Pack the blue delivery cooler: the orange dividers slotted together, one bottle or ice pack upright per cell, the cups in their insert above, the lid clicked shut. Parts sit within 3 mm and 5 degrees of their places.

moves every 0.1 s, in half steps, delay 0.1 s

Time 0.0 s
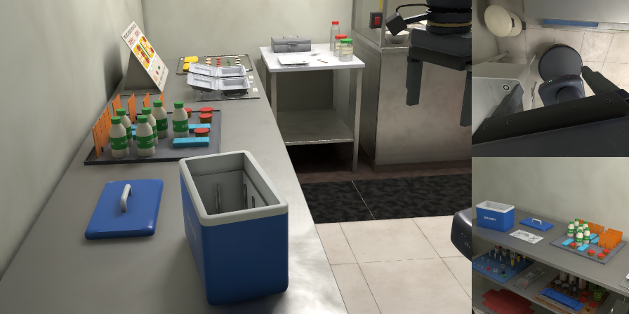C523 R578572444500600500463500593110e653512483

hold
R500494500
R500482500e500482500
R500466502e500464500
R500454502e500456500
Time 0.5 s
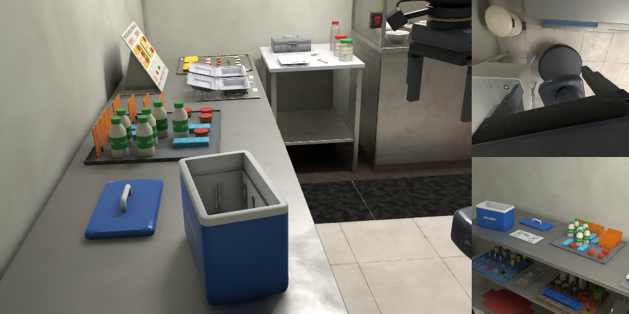C523 R578568444500600500463500593110e653508483

R500450502e500458500
R500452500e500458500
R500454500e500458500
R500460502e500458500
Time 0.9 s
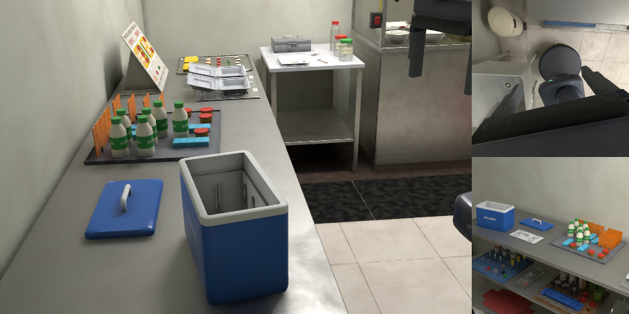C523 R578557444500600500463500593110e653499483

R500460502e500458500
R500466502e500458500
R500478500e500466500
hold
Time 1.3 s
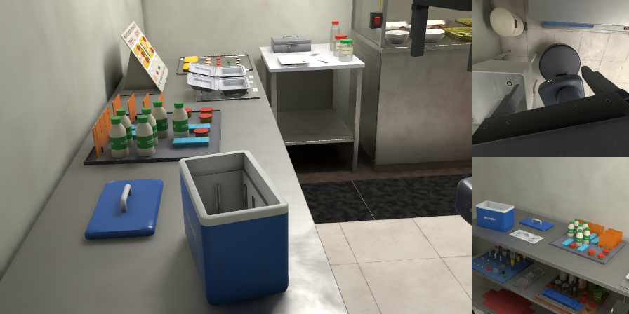C523 R578551444500600500463500593110e653490483

hold
hold
hold
hold
R481502522
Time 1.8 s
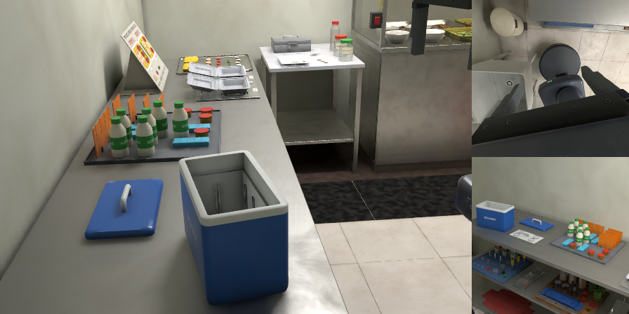C523 R578551444500600500463500593110e653490483

R460506543
R442518561
R432528569
R426536576500502500500
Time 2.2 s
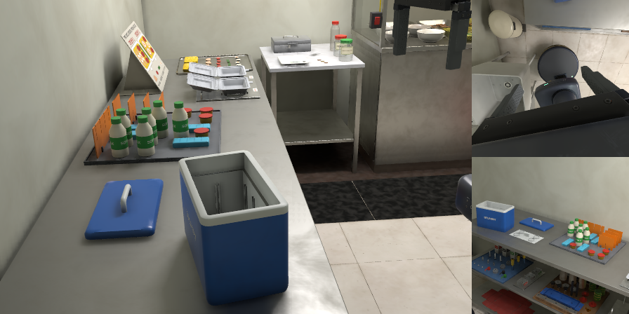C523 R569553453501600500463500593110e647490479

R426538576
R427540574
R427540574
R429540575
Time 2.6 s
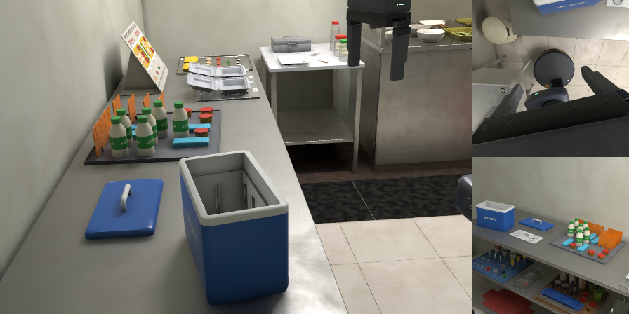C523 R553562469501600499464501593110e634490477

R429540575
R429540573
R429540575
R429540575502502502500
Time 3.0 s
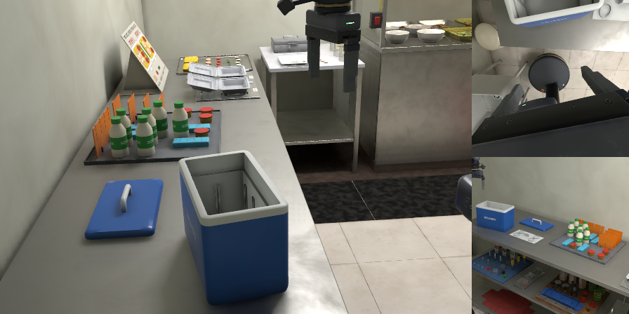C523 R538571485501600499464501593110e618493480

R429540575
R429540573
R429540573
R429540573
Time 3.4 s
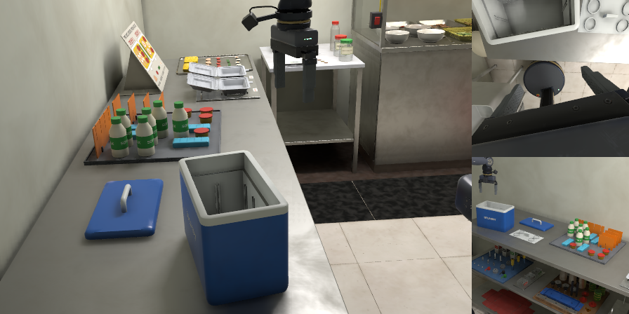C523 R523579501501600499464501593110e601501487

R429538573
R429540573
R432542571
R434548568
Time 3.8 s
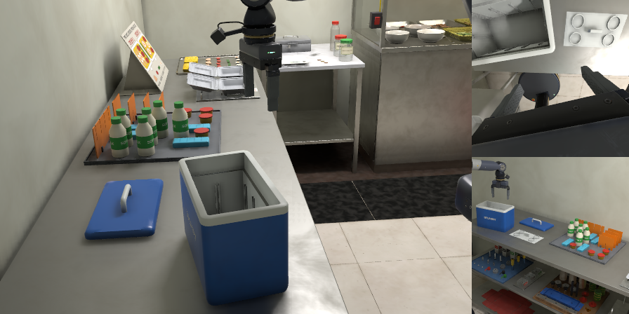C523 R507588517501600499464501593110e585514496

R439556565
R445570558
R453580549
R463592539
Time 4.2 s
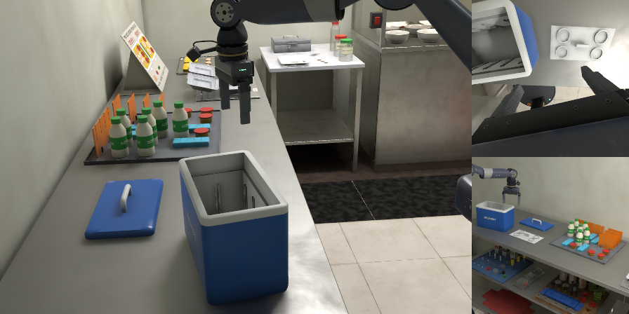C523 R494602530501600499464501593110e571532504

R471598529502502502500
R482600517
R492602510
R497606503500500500500
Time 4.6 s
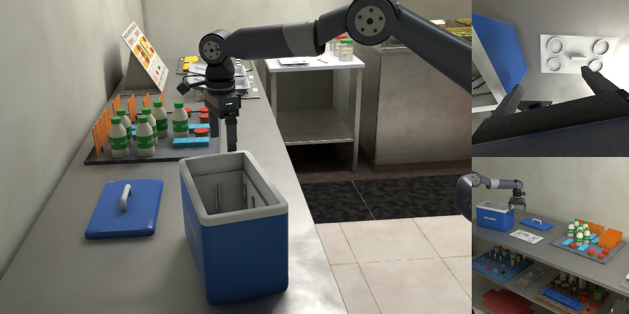C523 R488624536500600500465500594110e565546508

R503604497
R504586493
R504558493
R503530495
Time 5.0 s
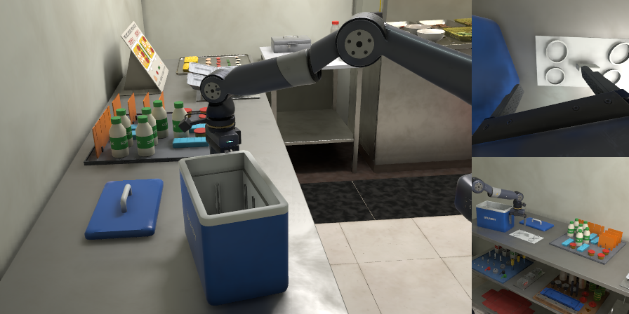C523 R488644535501600500465500594110e562555508

hold
hold
hold
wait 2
R504496499
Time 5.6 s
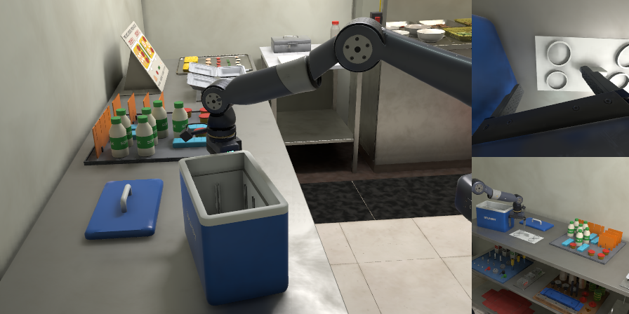C523 R488647535500600500465500594110e562555508

hold
hold
hold
B501498499
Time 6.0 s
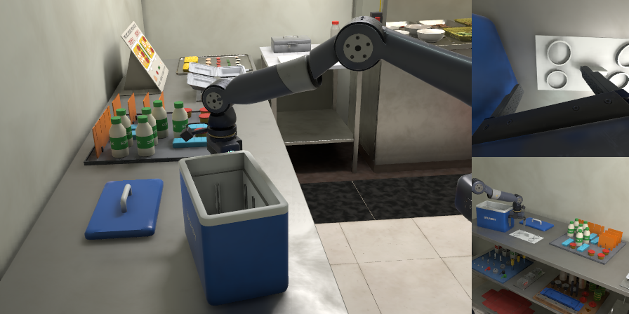C523 R489646535500600500465500594110e562555508

B502490494
B504480488
B507469482
B509459476
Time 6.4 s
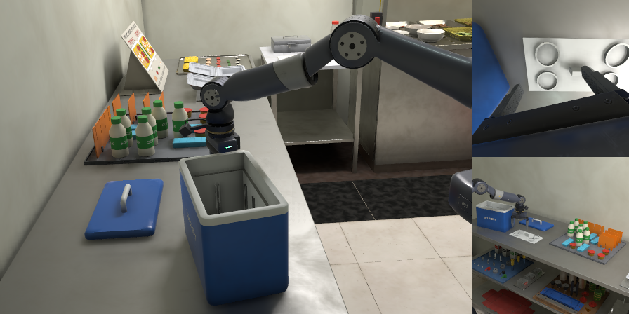C523 R486646546500600500468500595110e558554518

B510451471
B511445468
B512439464
B513436462
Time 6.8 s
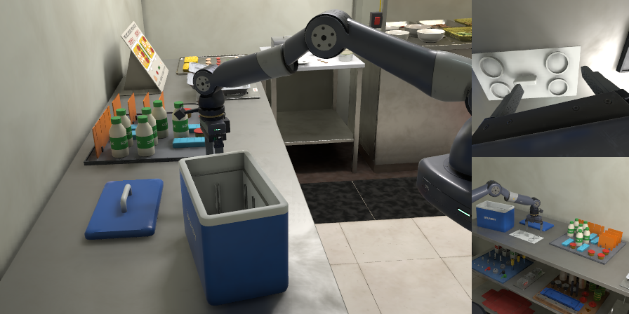C523 R480646583500600500478500597110e549554547

B513435461
B513434461
B513436462
B512440464
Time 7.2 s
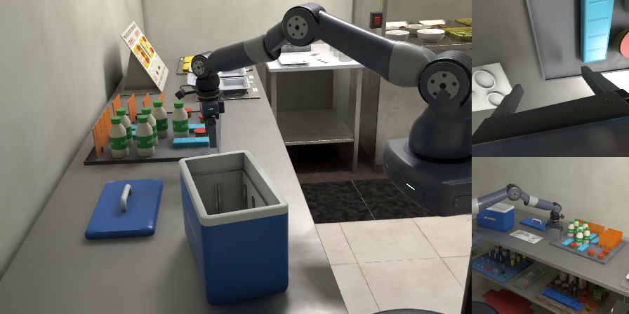C523 R477646628500600500489500599110e542554584

R503496497 B511445467
B510452471
B509461476
B506471483
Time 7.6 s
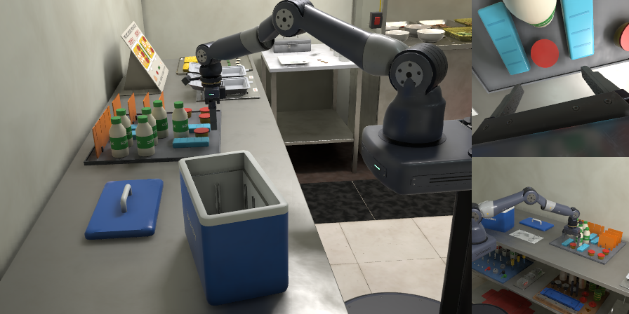C523 R479646661500600499498501600110e540554612

B504480488
B502490494
hold
hold
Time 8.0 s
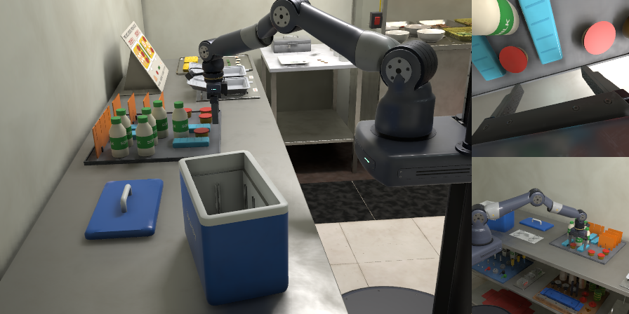C523 R480646669500600500500500600110e539554619

hold
hold
hold
hold
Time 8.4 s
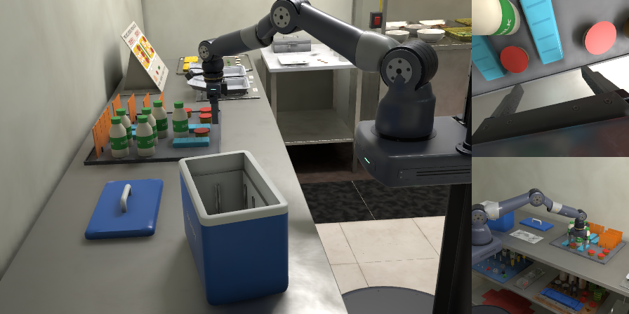C523 R480646669500600500500500600110e539554619

R501514494
R499530487
R499540485
R499542487
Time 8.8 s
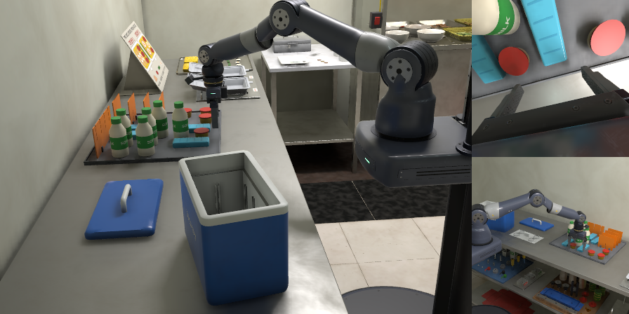C523 R480652667500600500500500600110e538557619

R499536494
R503526497
R508512500
R516502499
